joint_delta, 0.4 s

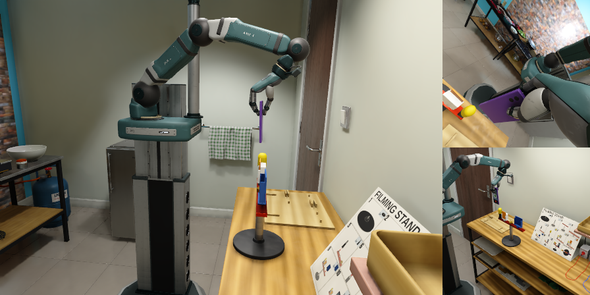R joints -77 42 66 109 164, 175 479 429, -17 2 -99, 0 -100 -2, 3, tips 15 38 124, 23 56 125, 6 55 126. Torso joints 836. Base. Camera 1179 465 511, -97 -12 -21, -13 99 2

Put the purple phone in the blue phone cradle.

R501500500500498497t500516494i499493497m499492496 B575500501
